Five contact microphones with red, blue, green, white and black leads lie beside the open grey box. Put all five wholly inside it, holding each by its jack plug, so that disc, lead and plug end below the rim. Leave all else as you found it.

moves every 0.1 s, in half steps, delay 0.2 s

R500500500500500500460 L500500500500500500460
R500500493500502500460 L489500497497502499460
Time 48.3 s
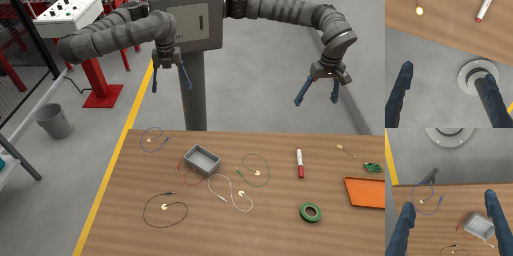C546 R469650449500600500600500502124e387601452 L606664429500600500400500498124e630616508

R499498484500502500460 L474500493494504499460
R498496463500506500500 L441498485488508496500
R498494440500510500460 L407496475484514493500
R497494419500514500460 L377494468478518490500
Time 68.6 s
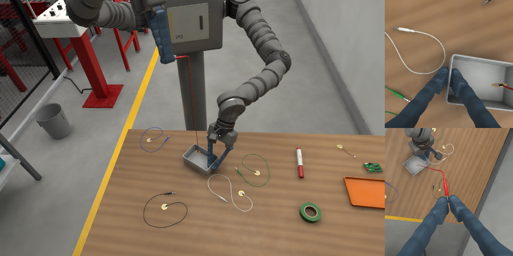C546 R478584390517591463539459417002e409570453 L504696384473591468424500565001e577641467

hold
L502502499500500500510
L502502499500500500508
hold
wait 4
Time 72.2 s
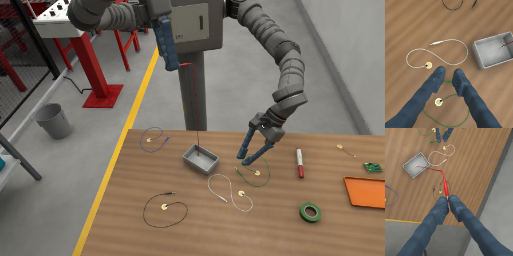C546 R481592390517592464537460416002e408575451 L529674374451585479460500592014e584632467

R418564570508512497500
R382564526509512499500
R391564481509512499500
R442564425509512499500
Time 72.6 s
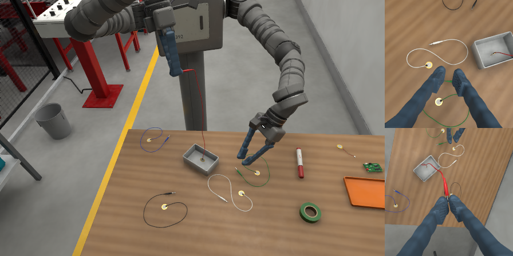C546 R476603401516593466531463413002e396584452 L529674374451585479460500592014e584632467

R493564391509512499500e542534474 L502500499
R554564379507512500500
R598564389507512500500
R626564426506512501500
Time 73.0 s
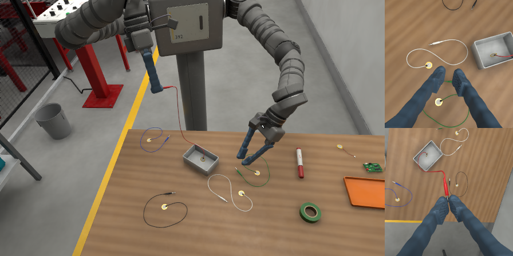C546 R467613390514594470525467409002e398590450 L529674374451585479460500592014e584632467

R630564471503512501500
R607564528503512501500
R573562575502512499500e515548490
R518562612503512498500e454556498
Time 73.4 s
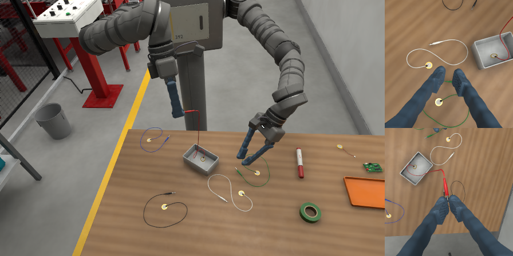C546 R486624379512596473519471406002e418593444 L529674374451585479460500592014e584631467

R465562630506512499500e408562508
R414564622506512499500
R382562602509512499500
R368562556509512499500
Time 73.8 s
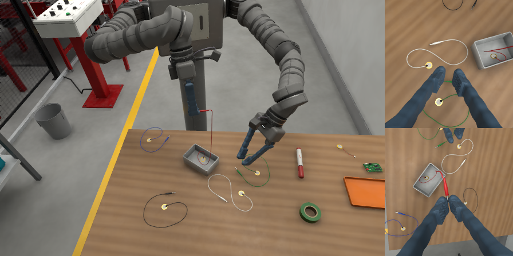C546 R489634396511596474512473405002e407602445 L529674374451585479460500592014e584631467

R377560511510512501500
R410556457510512501500
R454552418508512502500e503524498
R512550394508512502500e564520474
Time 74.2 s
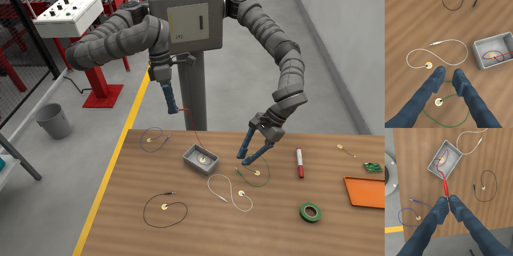C546 R469644405510597476505476403002e389609451 L529674374451585479460500592014e584631467

R563550390506512501500e609512460
R605548411506512501500e633498457
R625548443504512502500e636496465
R614546495503514501500
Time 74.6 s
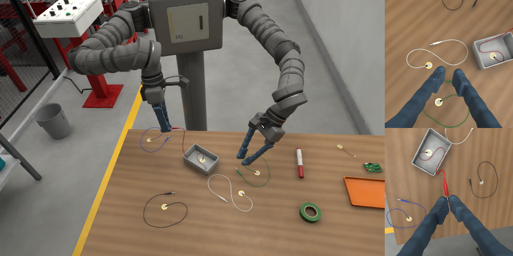C546 R471652389508598481499481402002e402611446 L529674374451585479460500592014e584631467

R589546541503514501500
R534548585503514501500
R482548610503512501500e431526515
R423548611504512500500
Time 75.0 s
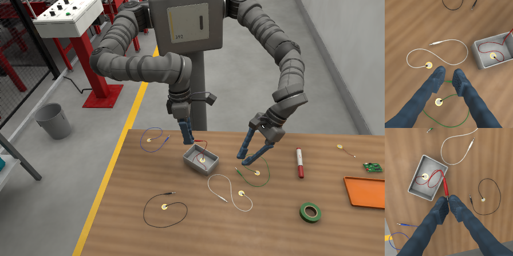C546 R488660388505599484491484402002e415613443 L529674374451585479460500592014e584631466

R389548598504512500500
R382548557507512500500
R401548512508512502500
R451548462508512502500
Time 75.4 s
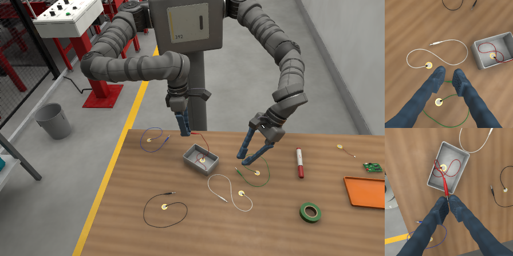C546 R477668405504599484484485402002e396618448 L529674374451585479460500592014e584631467

R504548427508512502500
R561548413507512503500
R597550421507512503500e635520463
R602554463504512502500
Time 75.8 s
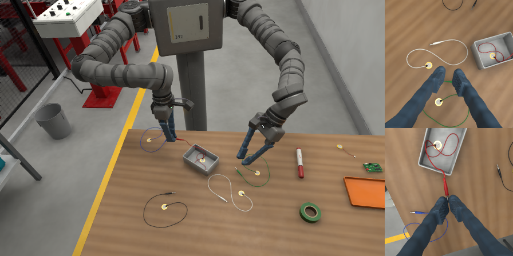C546 R469675399503599489478490403002e398621448 L529674374451585479460500592014e584631467

R587562507504514502500
R561570533501514502500e546534498
R542574537501512502500e527532502
R526570526
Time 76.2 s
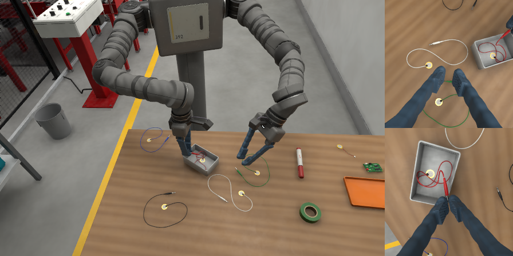C546 R484685394500600492471493405002e415626445 L529674374451585479460500592014e584631466

R514558515502504499500
R507538507
hold
hold
